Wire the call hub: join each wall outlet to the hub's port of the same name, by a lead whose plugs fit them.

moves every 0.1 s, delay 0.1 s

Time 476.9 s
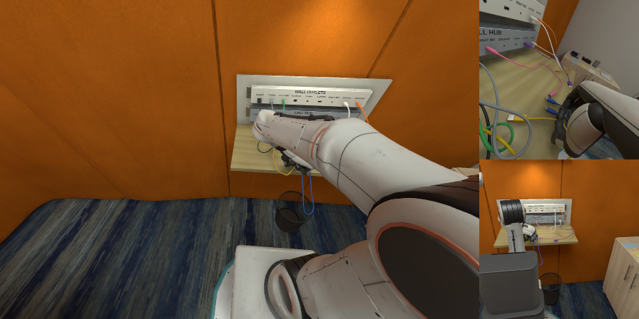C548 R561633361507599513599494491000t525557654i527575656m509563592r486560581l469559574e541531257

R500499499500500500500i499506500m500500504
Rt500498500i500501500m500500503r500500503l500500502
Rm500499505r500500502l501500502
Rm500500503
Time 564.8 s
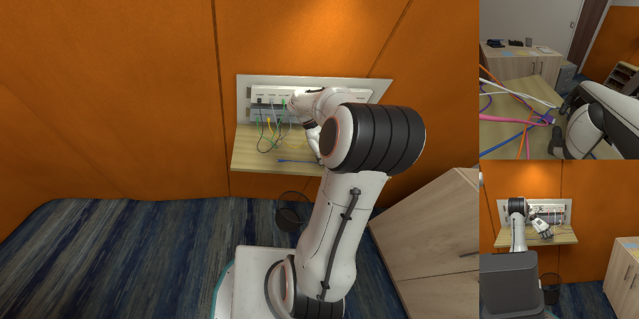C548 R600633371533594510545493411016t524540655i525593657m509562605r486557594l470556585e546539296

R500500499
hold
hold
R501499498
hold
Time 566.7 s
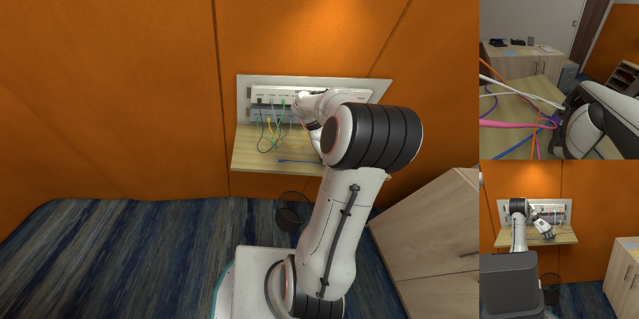C548 R605636373533594511546494411014t524542654i525592657m509562605r486557594l470556585e548540298

Rt500503501i500495500
Ri501495500
Ri501495500
Rt500502501i501494500
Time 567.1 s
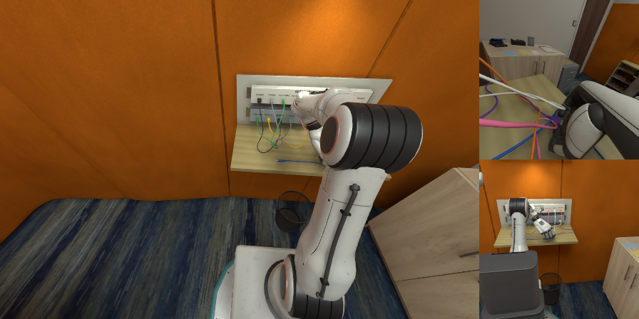C548 R605636373533594511546494411008t525545654i525586657m509561605r486557594l470556585e548541298

Rt500503501i501494500
Rt500501500i500498498r500500499
Rt500504498i500496496m500500496r500500496l500500497
Rt500507497i501493495l501500496
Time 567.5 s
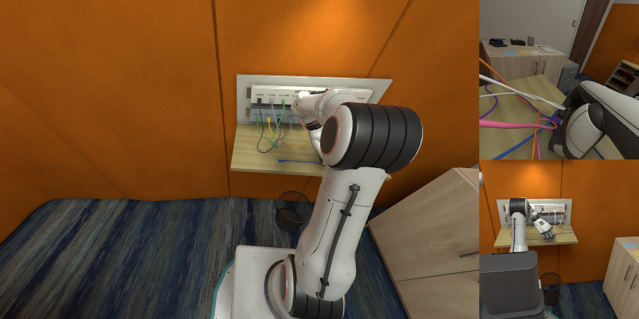C548 R605636373533594511546494411006t525545654i526583658m509561605r486557594l470556585e548541298

Rm500500495r500500496
Rt500508498i501492497m500500495r500500496l501501496
Rr500500496
Rm500500496r500501496l500501497
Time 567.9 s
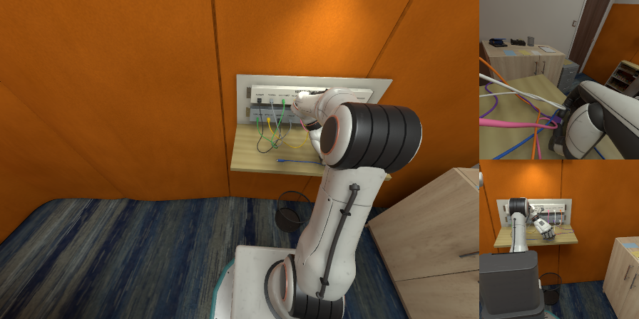C548 R605636373533594511546494411005t525546653i526582656m509562598r486557588l470557579e548541298

Rm500500496r500501496l500501497
hold
Rm500500496r499501496l500501497
hold
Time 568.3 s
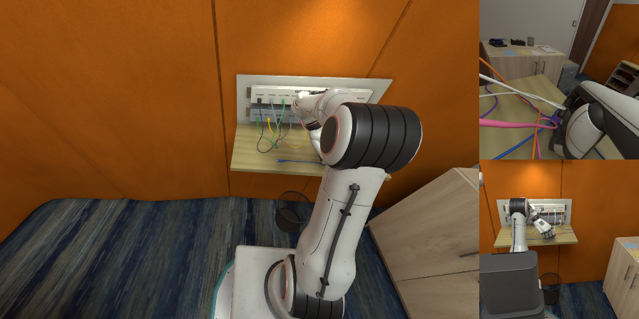C548 R605636373533594511545494411005t525546653i526582656m509562594r486558583l470558575e548541298

R500502498m500501497r499501497l500501497
R497500498
R492498497m500502498r500502499
R488497497
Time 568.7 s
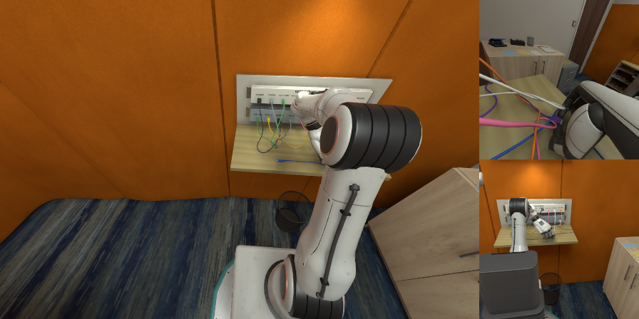C548 R604636373533594510545494411005t525546654i526582656m509563590r486559580l469559572e547541298

R487497498t501506498i501495498r500502499
R486498499t501503499i501497499
R484499499r500501500
R483499499m500500501l500500501
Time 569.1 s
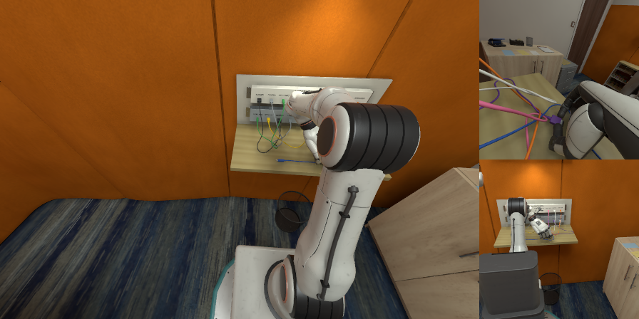C548 R598635372533594510545494411006t525546654i526582657m509564589r486561579l469559572e546540297

R483499499t500504499
R484499500
R485499502
R484500502
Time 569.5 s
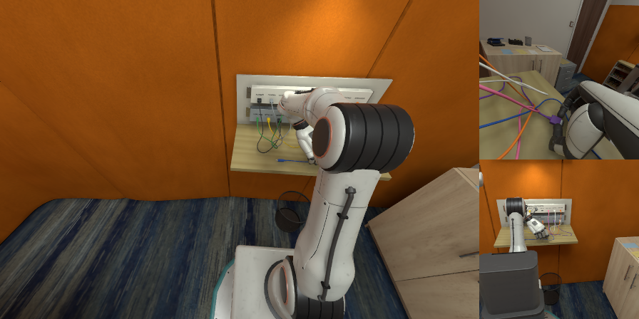C548 R590635373533594510545493411006t524546654i526582657m509564590r486561580l468559573e543540297

R484500502
R484499502i500495498r499500500
R486499501
R491499500
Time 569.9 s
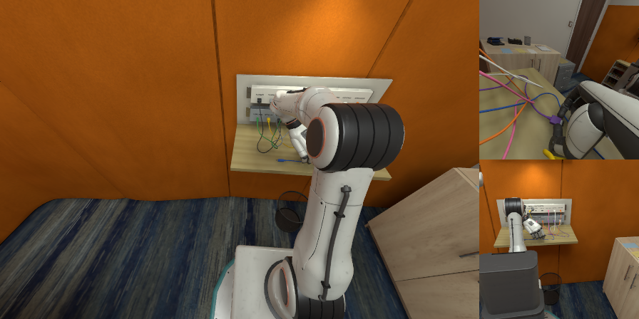C548 R584635374533594510545493411006t524546654i526582657m509564590r486561580l468559573e541540298

hold
hold
hold
R500501499
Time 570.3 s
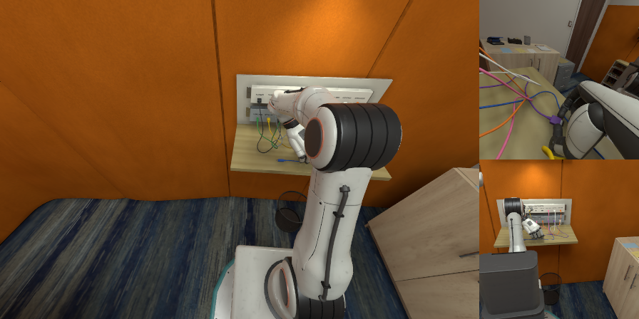C548 R582635374533594510545493411006t524546654i526582657m509564590r485561580l468559573e541540298

R499502499m500499501
R499502499t500502499i500499499m500499504r500499502l501499502
Rt500498500i499506500m500499508r500499505l502497507
Rt500495501i499510500m500500509r501497510l501497509
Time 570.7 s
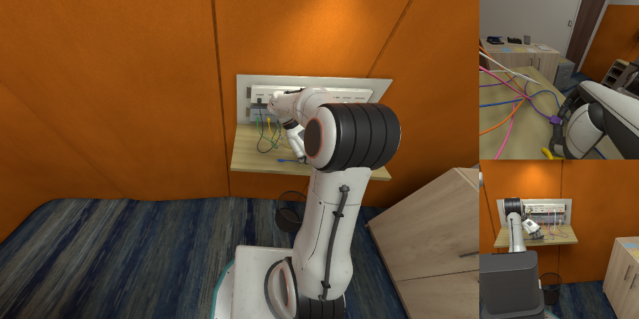C548 R582636374533594510545493411006t524545654i525583657m509563593r485560582l469558574e541540298

Rt500494501i499510500m500500505r500498506l500499505
Rt500494501i500505500m500500503r500500503l500500502
R500500499m500499506r500500503l501500502
Rt500496500r500499504
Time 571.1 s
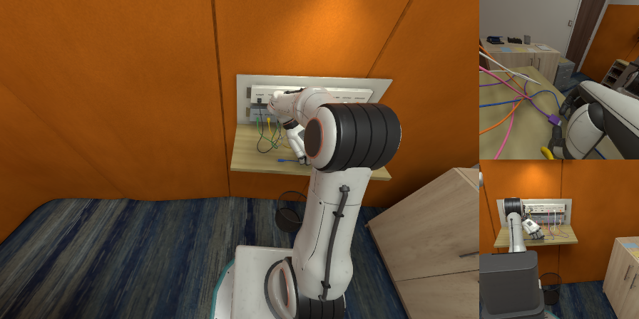C548 R582636374533594510545494411016t525541654i524593657m509563600r486558589l469556581e541540298

Rr500500503l501500502
Rt499498501r500500502l501500502
hold
hold
R498493497t499500501
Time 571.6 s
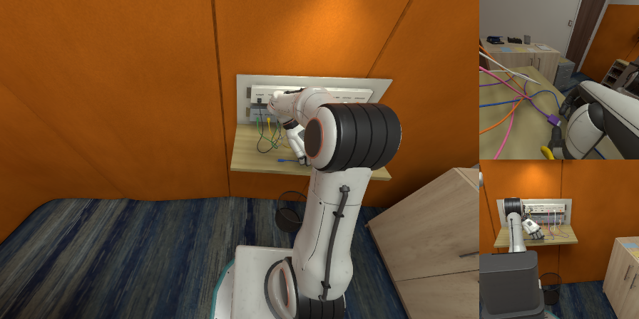C548 R581636374533594510545494411018t525539654i525593657m509562605r486558594l470556585e541540298

R495487494499499500500t499503501i500497500
R497485490499493502500t500506500i500495500
R500486488498486504500i500495500
R502486486497483504500i500495500
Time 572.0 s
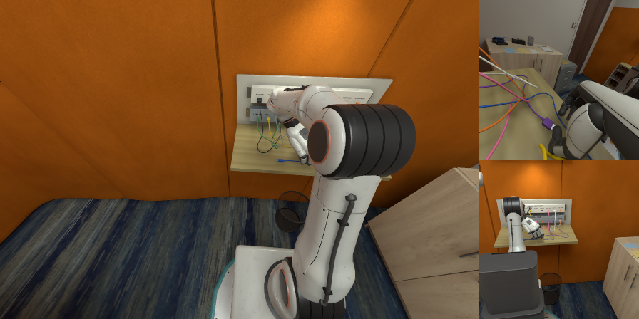C548 R580631371530595511552494415012t524542655i525590657m509562605r486558594l470556585e540538293

R503487486497483504500t500502500i500496500
R503487485497483505500t500502500
R503487485497484505500t500503500
R504487486497484504500t500500499i500498499
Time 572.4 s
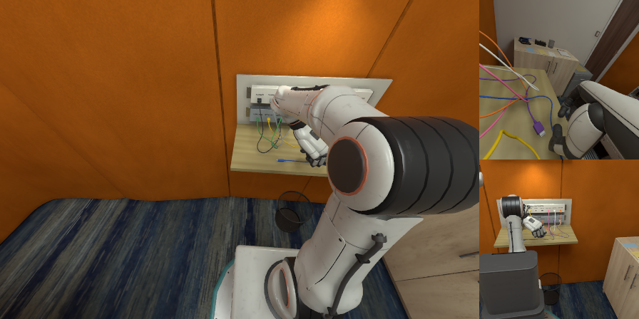C548 R580625365519597514573495432007t524545655i525586657m509562605r486558594l470556585e541533279

R504487487497483503500t501502498i501496498m500500499r500500499l500500499
R503490490497483503500t500502500i500499500m499500500r500499500l500499500
R503494494497483502500t500502500i500498500l500500499
R503497498498483500500t500505498i500496498m500500497r500500496l500501497
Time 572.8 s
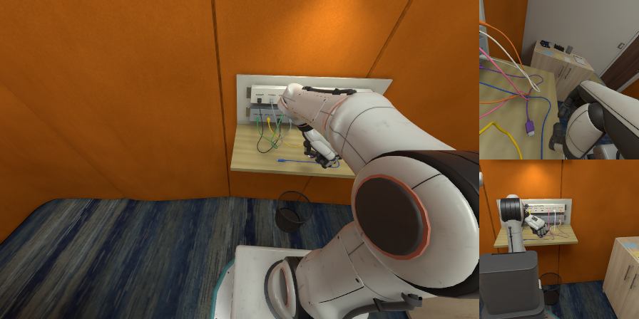C548 R581621361511598514587497451004t525547654i526583656m509562605r486557593l470555584e541531264

R502497499499482499500t500501500i500501500m500500501r500501500l501500500
R501497499499482500500r500500501
R502498499499483500500l500500502
R502498499499483500500l500500501
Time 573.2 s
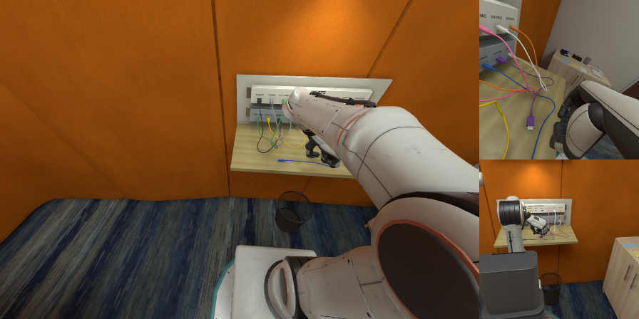C548 R582620361506599514598497480002t525549654i526584656m509561605r486557593l470555584e541531254

R502498499499482500500
R502498500500482500500
R502498500500482500500
R502498500500483500500
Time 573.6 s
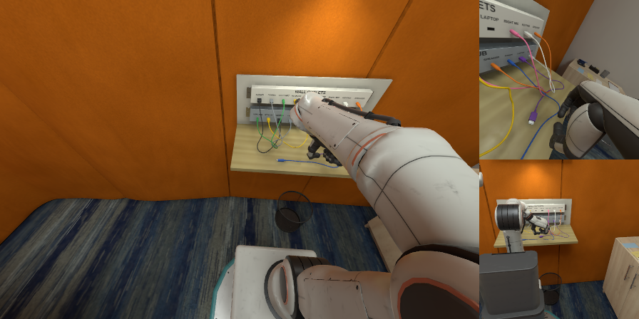C548 R583619361502599513600497508003t525549654i526585656m509562606r486557594l470555585e540532245

R502498500499483499500
R502499500499482499500
R502499500499482500500
R502500500499482501500
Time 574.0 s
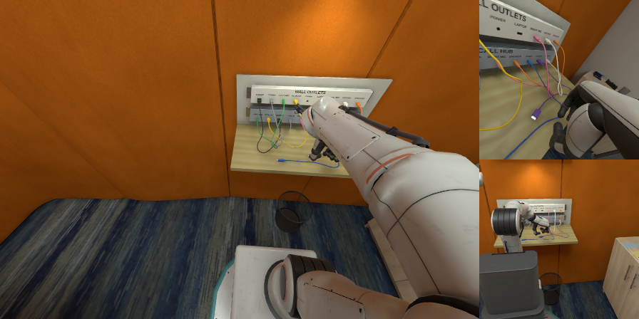C548 R583619361499599512594497535003t525549654i526585656m509562606r486557594l470555585e538533238

R502500501500482500500
R503501503500482499500
R503503504500483499500
R504505506500483500500
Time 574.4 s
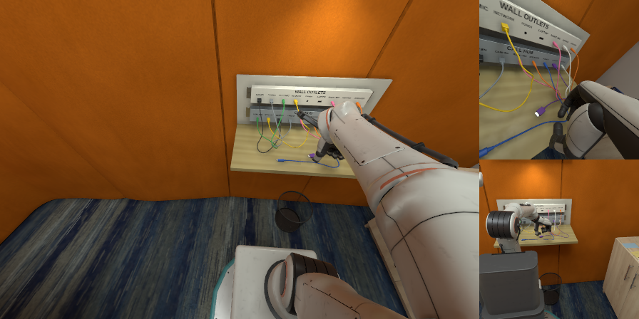C548 R584619362497599510580497559003t525549654i526585656m509562606r486557594l470555585e535534235

R504505506500482500500
R505505506500482499500
R505505506500483499500
R504506507500483499500
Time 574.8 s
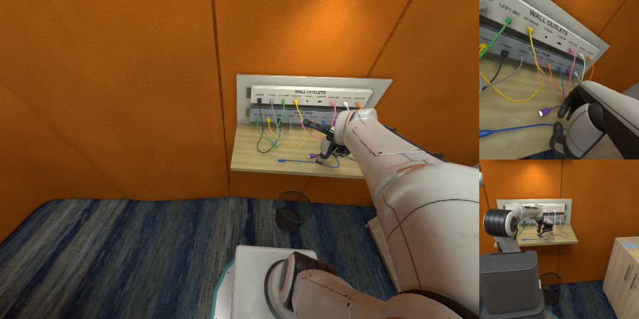C548 R586621364496600508564497577003t525549654i526585656m509562606r486557594l470555585e532534237

R504506507500482499500
R504506506500482500500
R504506506500483500500
R503506507500482500500
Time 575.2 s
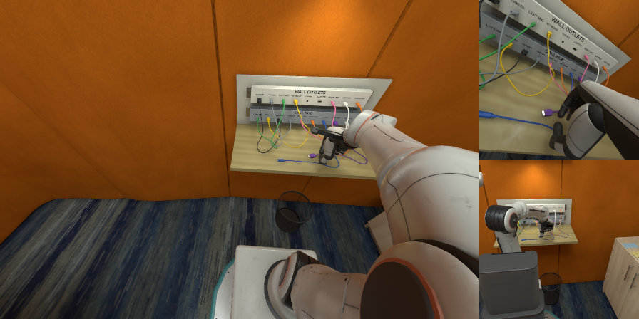C548 R588624367496600506538496593003t525549654i526585656m509562606r486557593l470555585e533532244

R503506507500482500500
R503506506500482500500
R503505506500483500500
R502503504500490500500
